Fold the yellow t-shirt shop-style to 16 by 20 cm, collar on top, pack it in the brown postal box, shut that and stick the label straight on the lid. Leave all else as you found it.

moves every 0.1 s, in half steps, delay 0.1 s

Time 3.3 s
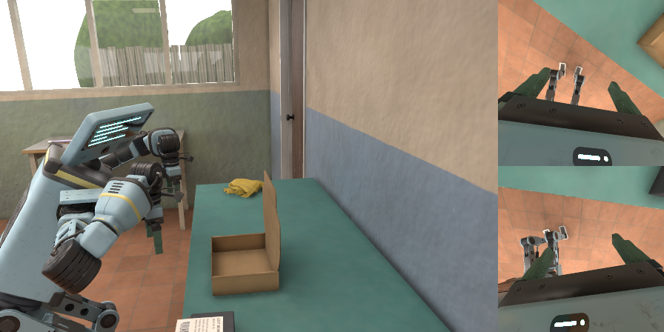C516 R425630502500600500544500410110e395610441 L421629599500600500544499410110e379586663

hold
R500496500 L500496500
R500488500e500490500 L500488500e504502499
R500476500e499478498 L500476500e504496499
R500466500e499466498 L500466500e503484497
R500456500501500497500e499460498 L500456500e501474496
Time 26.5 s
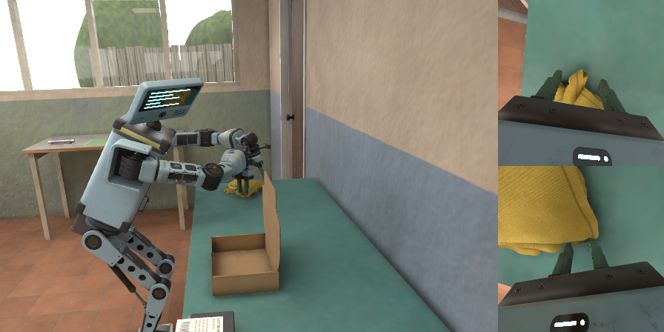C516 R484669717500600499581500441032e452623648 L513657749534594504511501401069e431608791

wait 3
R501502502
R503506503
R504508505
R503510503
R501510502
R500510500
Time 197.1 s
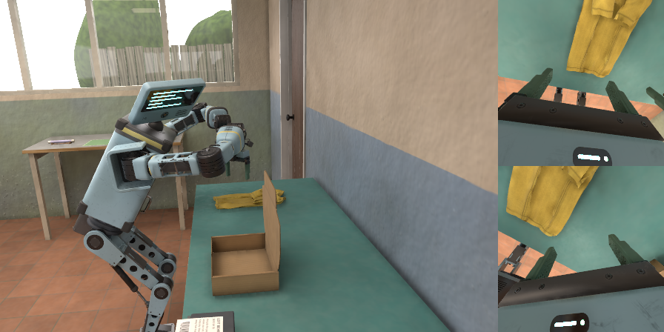C516 R481631665500600500583500445098e460591592 L463628716501599486520486403101e426570792

hold
hold
R490506508500506500497 L508506499501500502495
R478510516501514497488 L516514498503502501486
R468516524502520495500 L527522497505502502500
R458520532502524493488 L535526496505502502490
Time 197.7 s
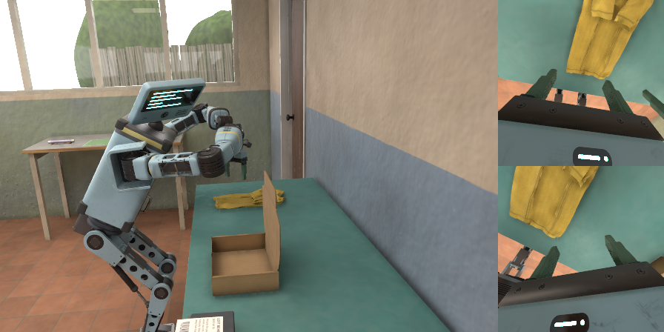C516 R476633668502600501578499437086e460592593 L466631715500599488520488403087e429571789

R450524539502528493500 L540530494506502504500
R445526543502532493489 L543534496506504504490
R443528543504532492500 L545536495506504504500
R446528544504532492492 L545534495505502502489
R456530549502534495500 L547534494505502502500e525516464
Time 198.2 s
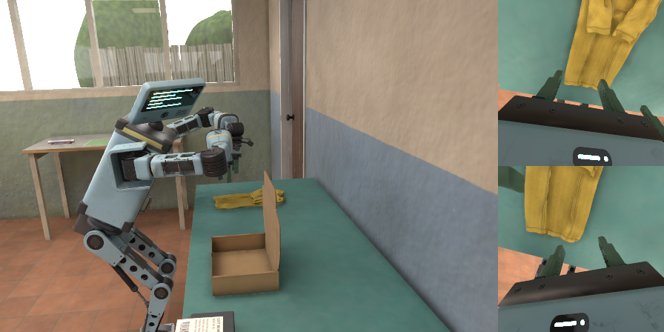C516 R462640680510599501556496417055e463594603 L478640714495600493517494402056e437577781

R469532555503534497494 L545536495506504504489e526516459
R479534560504534499500 L542538494506504504500
R485536565504534501493 L538542493505502502493
R487540566504534501500e500518566 L528548495503502501500
R488542563504532501492e496518563 L517552494503502501495
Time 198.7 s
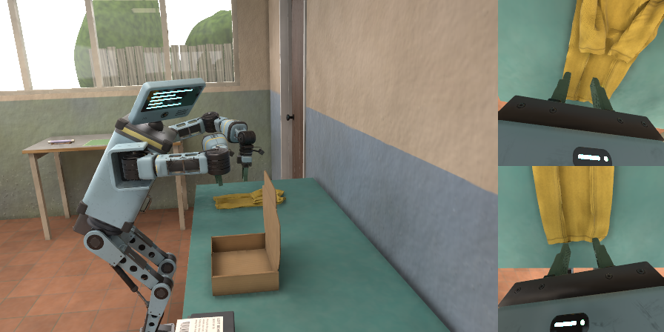C516 R456649695512599501530497405042e464597617 L488650712491600498515499401038e442582772

R493548551504524501500e496526548 L507552495502500499500
R495554534504514501496e496532531 L503548497499500498497
R498548518 L501536497
R499536509 L501524497500500500500
R499518503 L499512498
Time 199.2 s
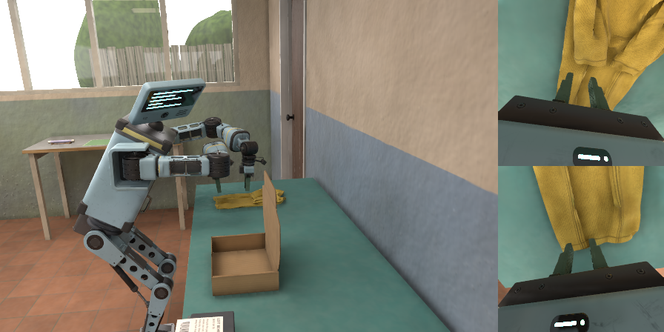C516 R454663705512599502515500401030e463605629 L490663711491600499514500401030e445589768

R500506500500500500500
L500500500
hold
R499502498
R499506498 L498504501
R500508500 L498508501
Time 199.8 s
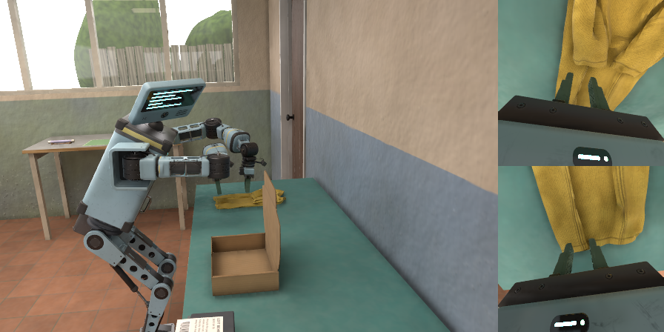C516 R454664705512599502515500401030e463606629 L490664711491600499514500401030e445590768

R500510500 L498512501
R500512500 L499512498
R500512500 L499512498
R500510500 L498512501
R501510502 L498512501
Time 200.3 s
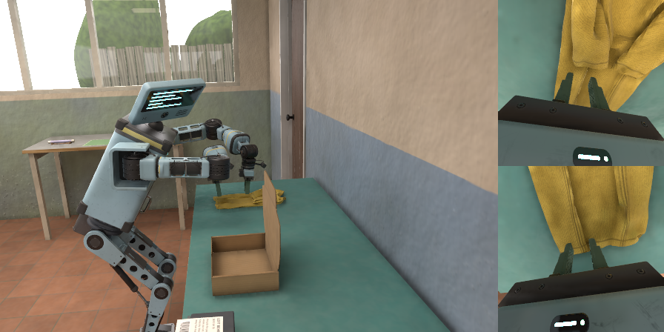C516 R454666705512599502515500401030e463607629 L489666711491600499514500401030e445591768

R501512502 L500510500
R500512500 L500510500
R499512498 L498510501
R500512500 L497512499
R500512500 L500512500
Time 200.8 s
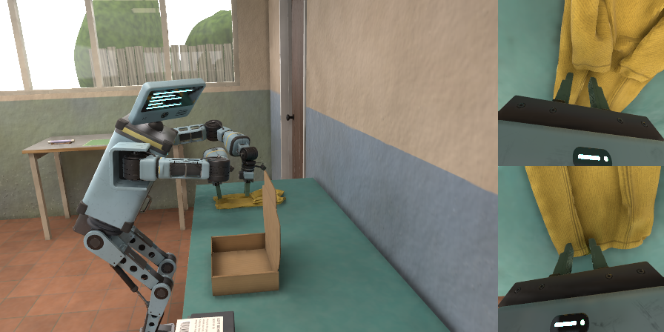C516 R454670705511599502515500401030e463610629 L489670711491600499514500401030e446593768

R500510500 L502510499
R500508500 L500508500
R500508500 L500508500
R500508500 L500508500
hold
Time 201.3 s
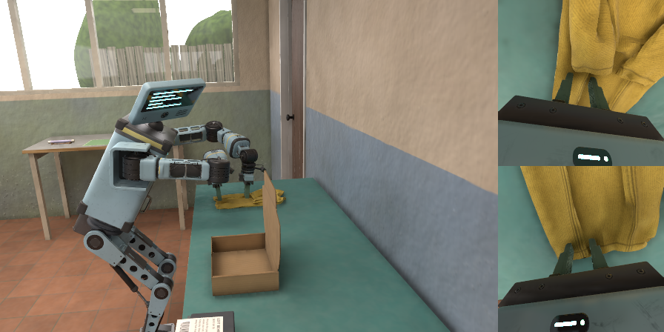C516 R454672705512599502515500401030e462611629 L489672711491600499514500401030e446594768

hold
hold
R501500502500500500493 L501500502500500500493
R500500506500500500490 L499500504500500500490
R498500507500500500492 L498500507500500500490
R498500507500500500490 L498502507500500500490
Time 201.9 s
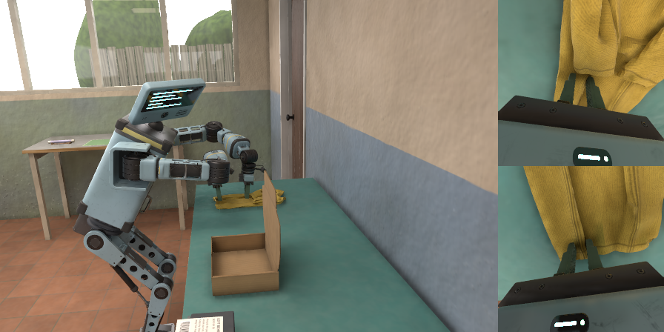C516 R454673706511599502515500401020e462611629 L489673711491600499514500401020e446595768

R498500507 L500502506
R498502507500500500495 L500500506500500500495
R499502509500500500495 L500500511500500500495
R500500511 L498502511
L498502507
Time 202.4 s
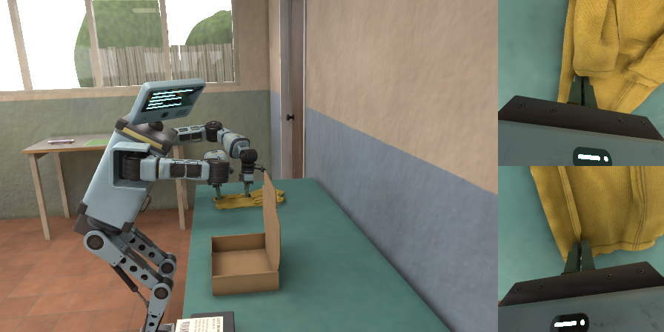C516 R454673708512599502515500401005e462612632 L489673714491600499514500401003e445595771

hold
R500500500500500500490
hold
hold
hold
R500496500 L500496500
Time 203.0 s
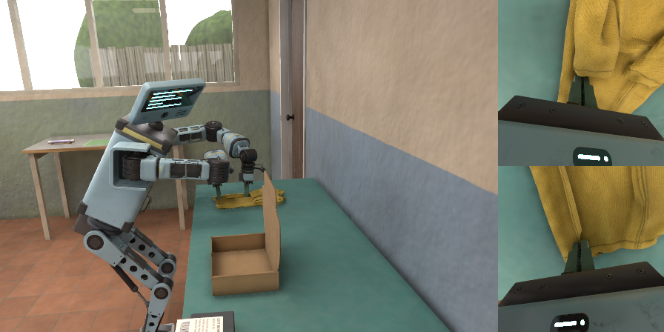C516 R454673709512599502515500401004e462612632 L488673714491600499514500401003e445594771

R500490500 L500490500e499486498
R501492496 L501492497
R501498491 L502498493
R502500489 L500500489
R503500484e504492486 L502500487
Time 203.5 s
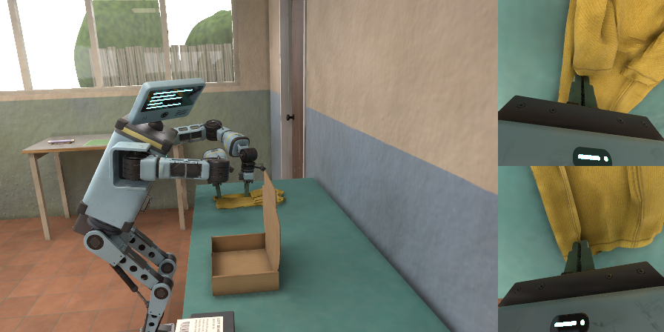C516 R454671708512599502515500401004e462611631 L489671714491600499514500401003e445593770

R502500482 L503500484
R502500480 L502500482
R502500482 L502500482
R503500484 L503500484
R502500487 L502500489
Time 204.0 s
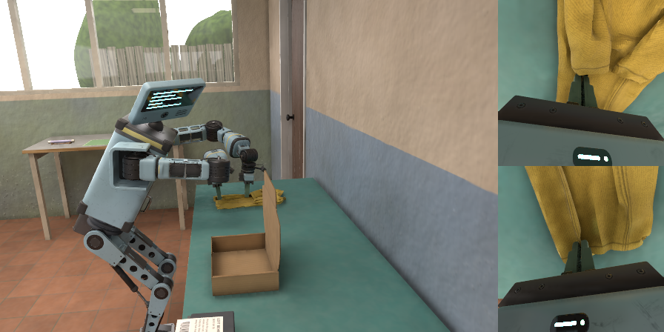C516 R454671703511599502515500401004e463610626 L489671709491600499514500401003e446593766

R501500491 L501500491
R501500496
hold
hold
R500500500500500500514 L500500500500500500515
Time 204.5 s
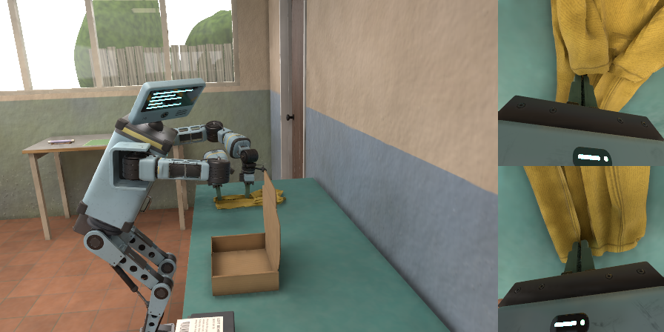C516 R455671701511599502515500401004e463610625 L489671708491600499514500401003e447594765

hold
hold
hold
hold
R500500494 L500500494
R502500487 L502500487
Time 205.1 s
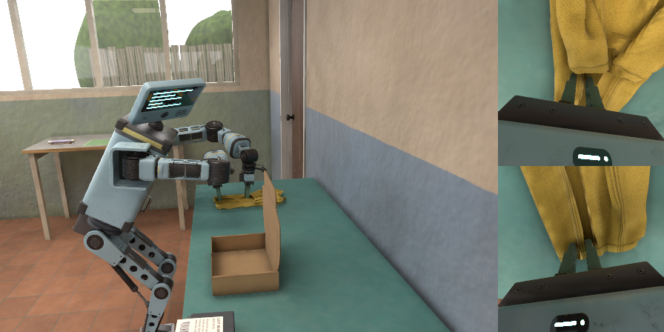C516 R455671701511599502515500401018e463610624 L489671707491600499514500401018e447594764

R504500482 L502500482
R504498482 L504498482
R501494485 L503494484
R501488485500500500504 L501488485500500500504
R500478489 L502478489
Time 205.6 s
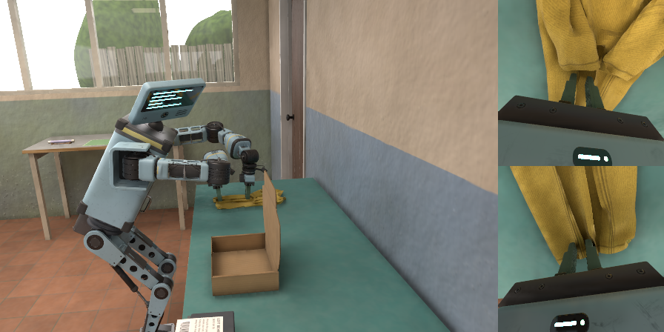C516 R455671697511599502515500401018e463610620 L490671703491600499514500401018e448594761

R502470493500500500504 L502470493500500500504
R502466495 L501466496
R502470493 L502468493
R508484480e501484478 L503482480
R513496466499500498504 L506498462500500500504
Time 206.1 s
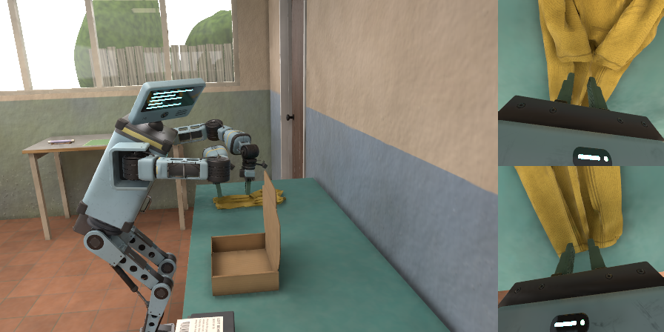C516 R456663694511599502515500401026e464605616 L491662700491600499514500401026e448590758

R517504458 L508506455
R514506461 L506506458
R509502478 L504502475499498498500
R502500493
hold
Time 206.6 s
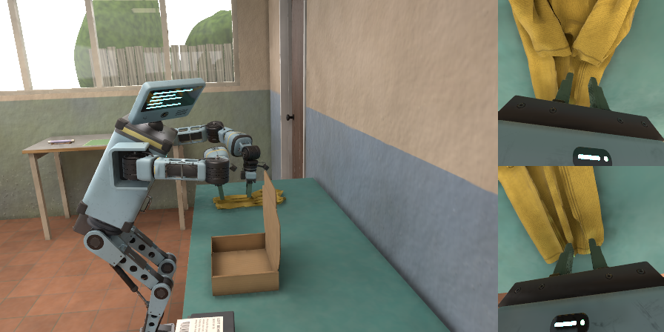C516 R459663686512599502514500401030e463605608 L492663691491600499515500401030e449592751

L500500500
hold
R502504499 L499504498
R500510500 L500508500
R500512500 L502512499
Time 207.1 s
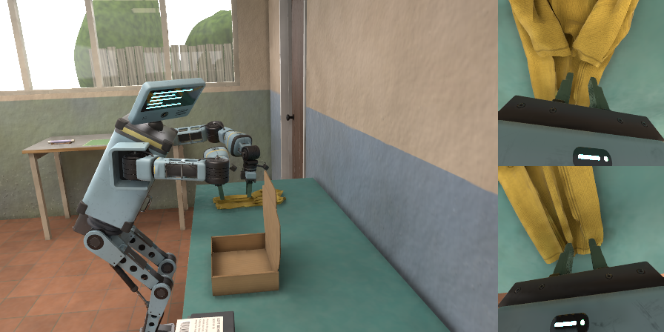C516 R459664686512599502515500401030e463605608 L492664691492600498515500401030e449592751

R500512500 L501512497
R502512499 L499512498
R499510498 L500512500
R499510498 L500512500
R500512500 L499510498
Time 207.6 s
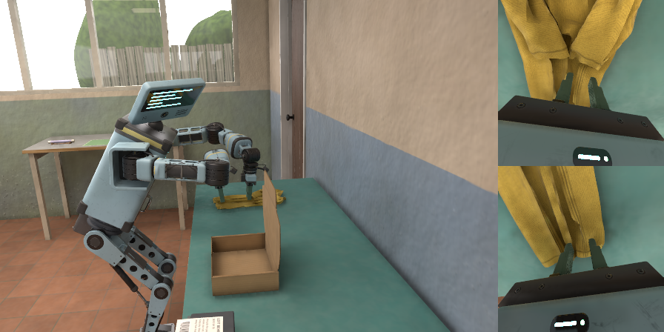C516 R459667685512599502515500401030e463607608 L492667691492600498515500401030e449594750

R502512499 L499510498
R499512498 L502512499
R499512498 L502512499
R500510500 L500510500
R501510502 L500510500
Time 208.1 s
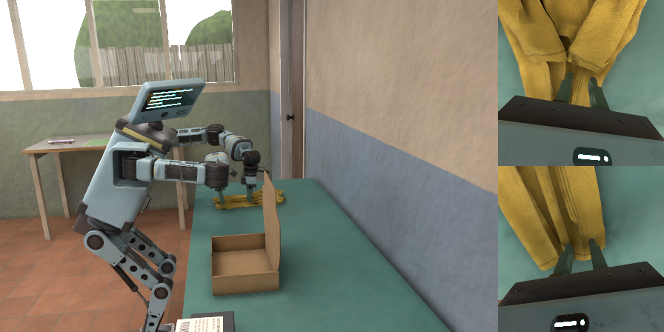C516 R459670685512599502515500401030e463609608 L492670690492600498515500401030e450596750

R501510502 L500510500
R500508500 L500510500
R500508500 L500508500
R500506500 L500506500
hold
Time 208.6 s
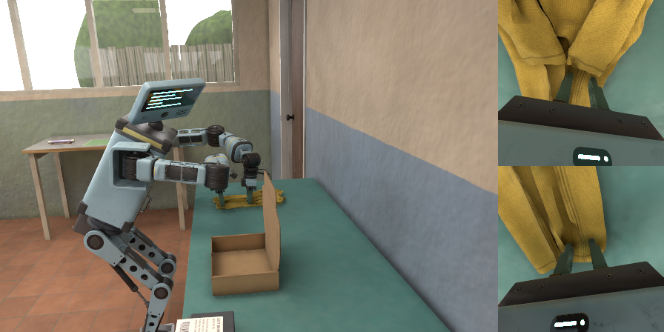C516 R459672685512599502515500401030e463610608 L492672691492600498515500401030e450597749

hold
hold
R501502496500500500494 L499500496500500500494
R500502494500500500490 L500500494500500500490
R500500494500500500490 L502500493500500500490
R502500493500500500490 L502500493500500500490
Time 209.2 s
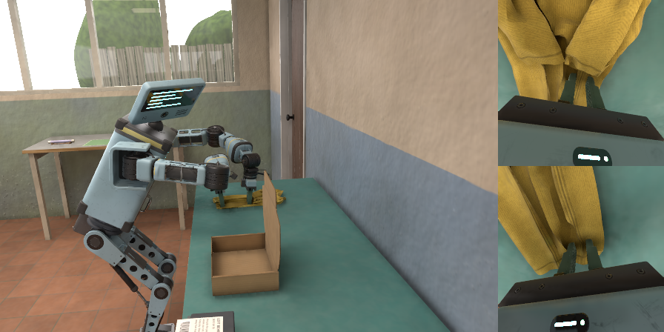C516 R459673684512599502515500401020e463611607 L492673690492600498515500401016e450597749

R502500493500500500490 L502500493500500500496
R500500494500500500495e501492496 L502500493500500500495
R501500491500500500495 L501500491500500500495
R502502489 L501500491
L502502493
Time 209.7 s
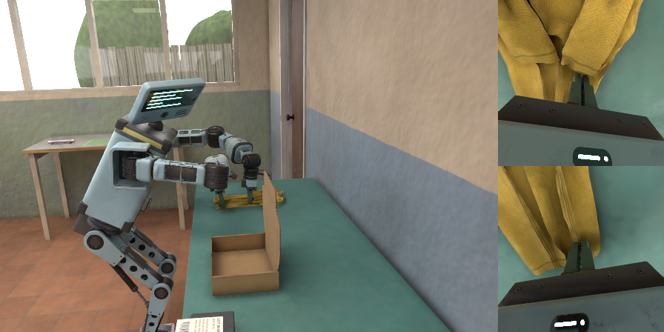C516 R460673682512599502515500401004e463609605 L492672688492600498515500401003e450598747

hold
R500500500498500501490
hold
hold
R500490500 L500490500e500488500
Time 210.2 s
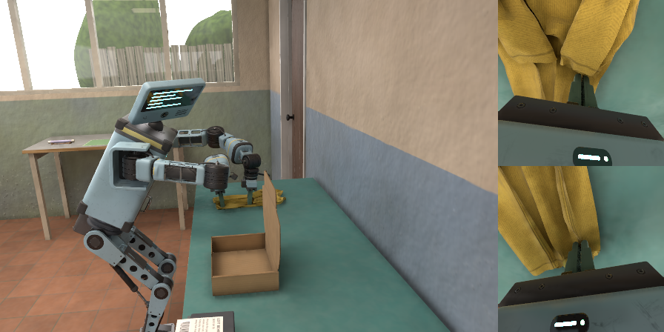C516 R460673682512599501515500401003e463609605 L493673687492600498515500401003e450598746

R500482500 L500480500e500484500
R501486502 L499484503e499490504
R500494506 L498496505e499492504
R499500509 L499500509e500496506
R500500511 L500500511
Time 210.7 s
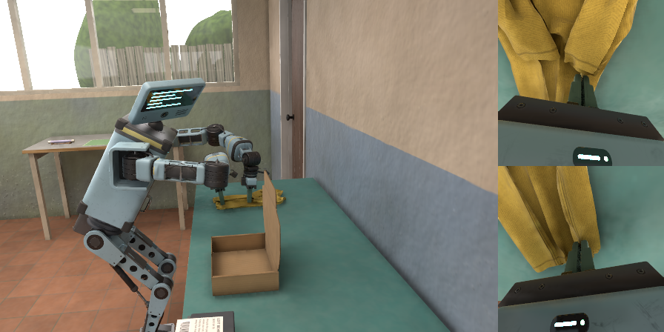C516 R460670683512599501515499401003e463608605 L492670688492600498515500401003e450595747

R498500511 L498500511
R496500514 L498500513
R498500513 L498500513
R498500511 L498500511
R499500509 L499500509
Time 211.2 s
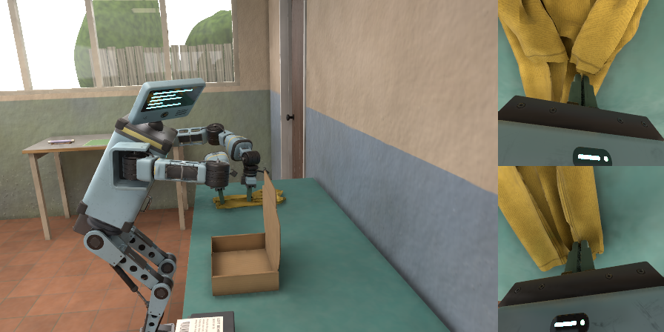C516 R459670686512599501515499401003e463608609 L492670691492600498515500401003e450595750

R500500506 L500500506
hold
hold
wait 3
R499500504 L499500504
R497502510 L497502510
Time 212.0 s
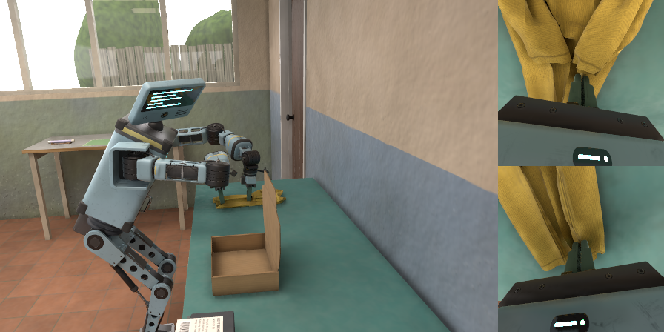C516 R459670687512599501515499401003e463608610 L492670692492600498515500401003e449595751

R498502511 L498502511
R499502509 L499502509
R499502504 L500502506
hold
L500500500
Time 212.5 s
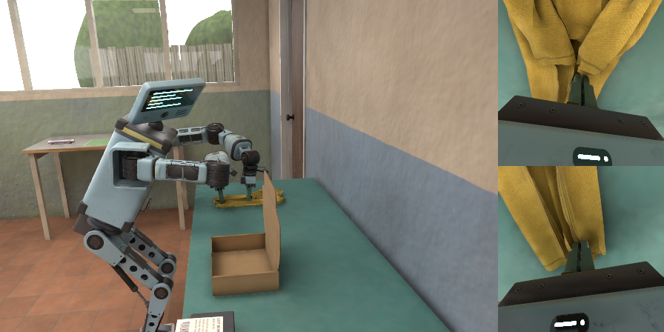C516 R459671689512599501515499401003e463609612 L491670694492600498515500401003e449595753

hold
hold
hold
hold
R500500500500500500514 L500500500500500500515
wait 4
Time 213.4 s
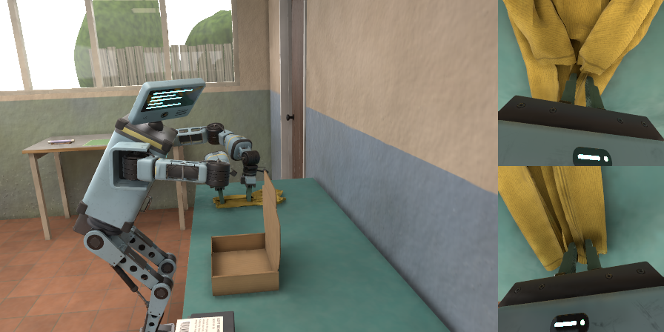C516 R459671689512599501515500401017e463609612 L491670694492600498515500401018e449595753

R499500504 L499500504
R500500511 L498500511
R499498515 L499500515
R497498516 L499498515
R496494514 L498494513
R498490511500500500504 L498490513500500500504
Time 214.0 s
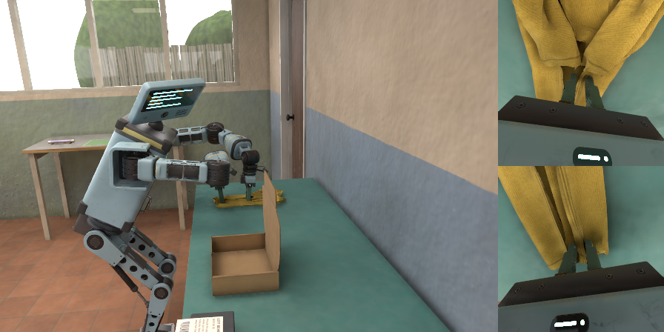C516 R458670692512599501515499401017e463609615 L491670697492600498515500401018e449594756

R499478509 L497480510
R499470504500500500505 L498470505501500502508
R499466504 L499466504
R499468503500500500507e502478499 L501466504500500500506
R504470494502496499500e501478491 L505468507499496498500
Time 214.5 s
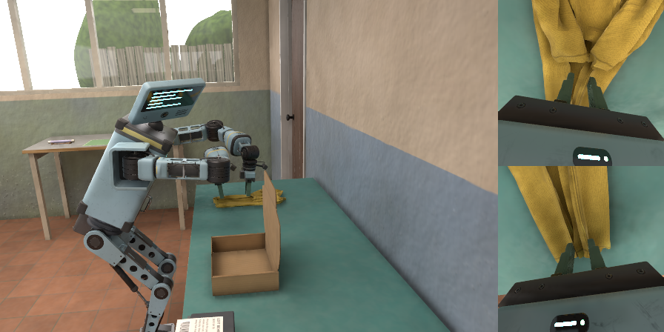C516 R458664694512599501515500401026e464606617 L491664700491600499515500401027e448591758

R509470484503490501514e501482472 L509472514497490499514
R517462471505484502500e499482456 L515464520495484498500
R523450462506478504514e497478444 L522452526493480498515
R531446462505472502500e495478443 L523448530493476498500
R539450465504468501505e493480450 L526452531493474498505
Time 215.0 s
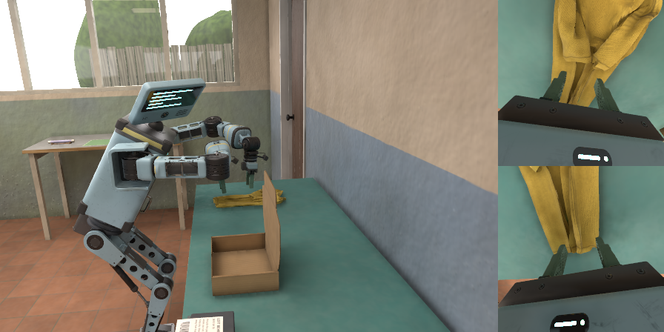C516 R462652687510599507529504404061e463599605 L495652705494600493528496404061e445585765

R545464478504466499500e494486464 L524466526493472498500
R552480490503466497504 L522478522495470498504
R556488497501468497500 L519486519496470499500
R557490499501468496504 L519488517496470501504
R556490502501466496500 L519490517496472501500
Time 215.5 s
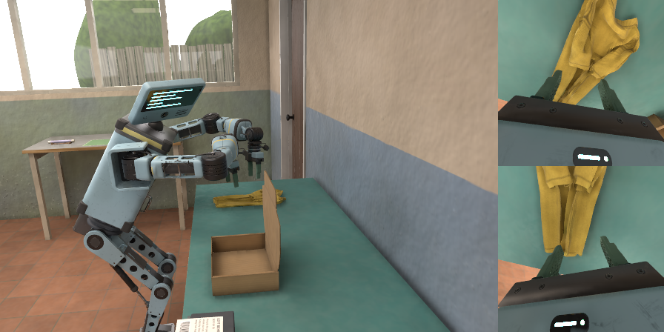C516 R475645683508599512555506416070e462597600 L500645711498599487551490415070e444583769

R556490502501466496504 L517492517494472500505
R555492500502466495500 L517492517494470500500
R555492500502466493505 L519490517496470499504
R557490499500466494500e502492512 L519490517496472499500e498490505
R556490502501466496504e501490515 L519490517496472499504
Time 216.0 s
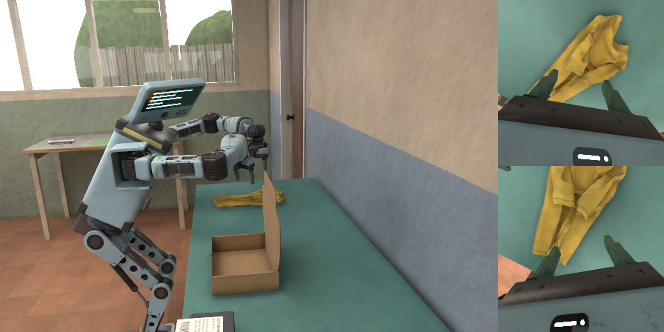C516 R490642683508598516579504438083e463598601 L505642716501598482573487433083e443583771

R556490502502466495500 L519490519496470499500
R555490500502466493504 L519492517494470500504
R555492500500466494500 L517494517494472502500
R556490502501466496504 L519488519496470499505
R554490502502468495500 L519488519496470499500
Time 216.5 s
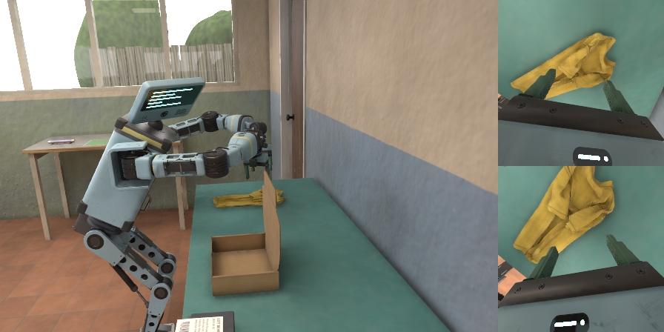C516 R506640683507598519594500467091e463596607 L510640721506598479589485456091e442581773

R555492500502468493504 L519490517496472499503
R551492499500468494500 L516492516496474499500
R547492501501472496500 L516492516496476499500
R537492502501478496500 L513494512496480501500
R525496500501484496500 L509496507498486501500
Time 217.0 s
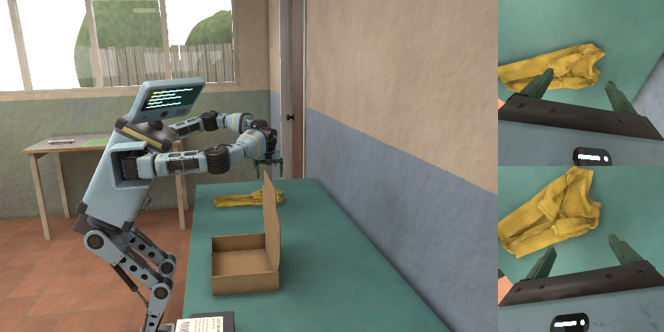C516 R520637683504598522600497496099e464595617 L515637725512597477597483482099e441580775

R515498499501492497500 L503498503
L501498502500498500500
L500500500
hold
hold
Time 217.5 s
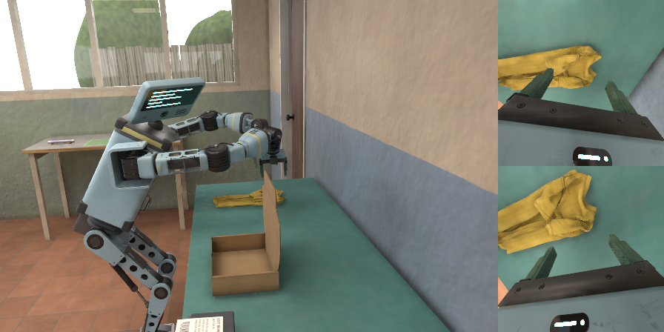C516 R523637683504597522600495503099e464595621 L517636726513596477598484488099e441580775

hold
R500502500500504500500 L501500502
R498504501498512501497 L499500504497498499500
R499508503498518501500 L499500504496496499500
R499510504498524501496 L500500506496496501500
R499510503499528503500 L501500508496496501500
